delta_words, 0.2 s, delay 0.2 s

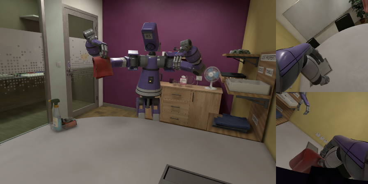R -242 35 1200, 16 94 -29, 82 -29 -49, 4, tips 15 41 123, 21 59 126, 5 60 127, -13 53 122. L 279 89 1206, -9 98 -16, 49 18 85, 47, tips 15 -16 124, 21 -78 125, 4 -78 125, -12 -78 122. Base. Camera 617, 1 22 97, 100 -4 0

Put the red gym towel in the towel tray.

R right 1 up 1 tipaway 0 close 4t506536480i499473488m500485493r500498499 L right 1 close 1t500499500i500499500m500499500r500500500 B504523634
